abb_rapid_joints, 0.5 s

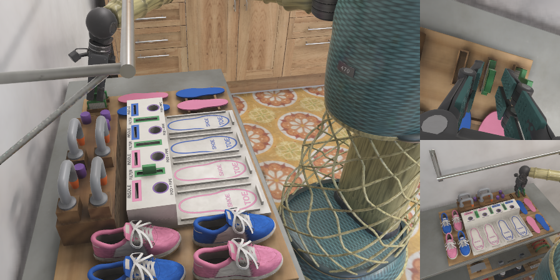R joints 83 64 96 99 -105 -81 55, 800 -450 81, 24 -8 -97, -33 -94 -1, 30. Torso joints 567. Base. Camera 971 645 721, -37 -69 -63, -88 47 0
MoveAbsJ [83.0,64.1,95.9,98.9,-104.9,-81.2,54.8], vmax, fine, tool0;
g_MoveTo 30.1;
Set_torso [566.8];
Set_base [0.0,0.0,0.0];

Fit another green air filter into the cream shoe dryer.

MoveAbsJ [83.0,64.2,95.9,98.9,-104.9,-81.2,54.8], vmax, fine, tool0;
g_MoveTo 2.1;
